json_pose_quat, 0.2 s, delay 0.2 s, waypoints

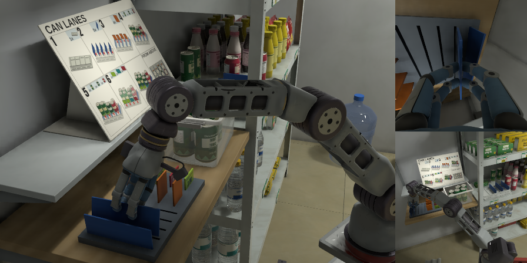R 1030 -227 76, 40 -12 -91, 80 53 28, 0, tips 18 -9 146, 18 5 145, -18 5 145, -18 -9 146. Base. Camera 1387 407 600, -59 -68 -44, -75 66 -1
{"arm": {"position": [1.030, -0.227, 0.076], "rotation": [0.209, 0.483, 0.849, 0.046], "gripper": 0.000, "thumb": [0.018, -0.009, 0.146], "index": [0.018, 0.005, 0.145], "middle": [-0.018, 0.005, 0.145], "ring": [-0.018, -0.009, 0.146]}, "base": [0.000, 0.000, 0.000]}

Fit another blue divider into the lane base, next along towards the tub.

{"arm": {"position": [1.014, -0.219, 0.090], "thumb": [0.018, 0.005, 0.138], "index": [0.018, -0.017, 0.133], "middle": [-0.018, -0.015, 0.133], "ring": [-0.018, 0.014, 0.134]}}
